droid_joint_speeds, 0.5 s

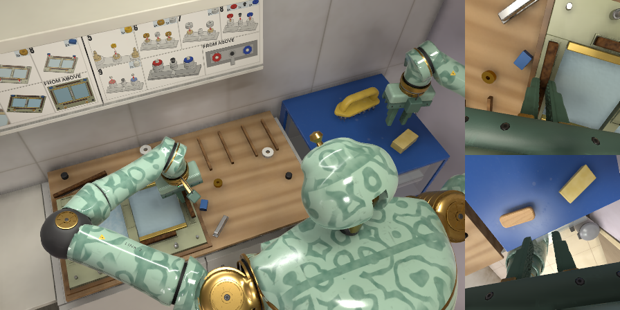R joints 131 76 -101 118 -121 130 11, 399 -366 1060, 0 0 -100, -25 -97 0, 28. L joints 121 54 -117 119 -106 81 -140, 447 224 925, 4 -12 -99, -3 99 -12, 11. Torso joints 267. Base. Camera -158 325 1938, 55 -21 -81, -35 -94 1

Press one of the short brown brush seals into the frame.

[0.00, 0.00, 0.00, 0.00, 0.00, 0.00, 0.00, 0.74, -0.08, -0.01, -0.02, -0.03, -0.04, -0.07, -0.02, 1.00, 0.000, 0.000, 0.000, 0.000]
